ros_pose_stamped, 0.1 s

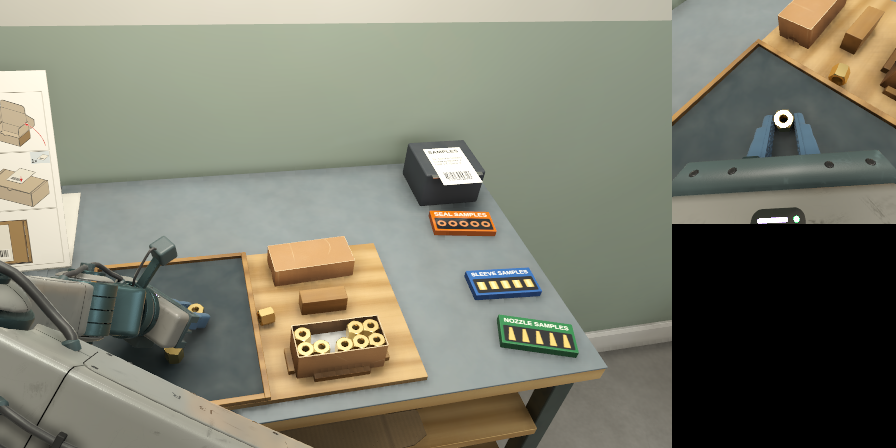R 559 169 829, 47 -53 -71, -75 -66 0, 24. Base. Camera -36 171 1509, 72 -25 -65, -25 -96 9
pose: {position: {x: 0.5588, y: 0.1691, z: 0.8287}, orientation: {x: 0.842, y: -0.381, z: 0.349, w: 0.157}}
gripper: {position: 0.0244}
base: {forward: 0.0000, left: 0.0000, turn_left: 0.000}

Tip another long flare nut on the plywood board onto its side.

pose: {position: {x: 0.5589, y: 0.1693, z: 0.8286}, orientation: {x: 0.842, y: -0.381, z: 0.348, w: 0.157}}
gripper: {position: 0.0354}
base: {forward: 0.0001, left: 0.0000, turn_left: 0.000}
